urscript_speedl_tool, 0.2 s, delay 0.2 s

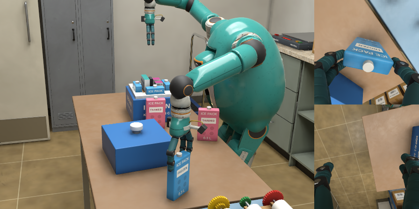R -37 408 2155, 0 100 0, 12 0 -99, 126, tips 0 -75 146, 12 74 147, -12 74 147. L 74 575 1078, -1 100 1, -46 0 -89, 85, tips 0 56 146, 12 -47 147, -12 -47 147. Base. Camera 1504, 0 34 94, 100 -1 0

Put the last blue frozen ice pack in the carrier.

speedl(in_tool([0.000, 0.000, 0.000, 0.00, 0.00, 0.00]), a=5) # right
rq_move(0) # right
set_thumb([0.000, 0.000, 0.000]) # right
set_index([0.000, 0.000, 0.000]) # right
set_middle([0.000, 0.000, 0.000]) # right
speedl(in_tool([0.000, 0.000, 0.000, 0.00, 0.00, 0.00]), a=5) # left
rq_move(142) # left
set_thumb([0.000, -0.046, -0.010]) # left
set_index([0.000, 0.040, -0.010]) # left
set_middle([0.000, 0.027, -0.005]) # left
set_base([0.000, 0.000, 0.00])
